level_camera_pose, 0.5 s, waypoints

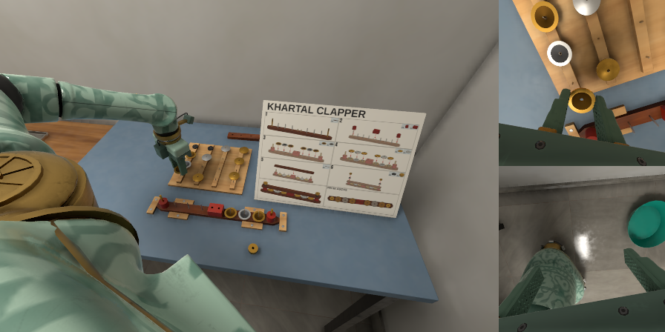R 353 636 -425, -1 100 -1, 1 -1 -100, 110. L -220 508 488, 0 100 1, 73 1 -68, 32. Base. Head 43 46. Camera 1401, 0 72 70, 100 0 0
R588659144499600499501499400110 L445627372500600501573501432032 B500500500 E500500

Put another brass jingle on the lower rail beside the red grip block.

L457623354500600501521501402023 E499500
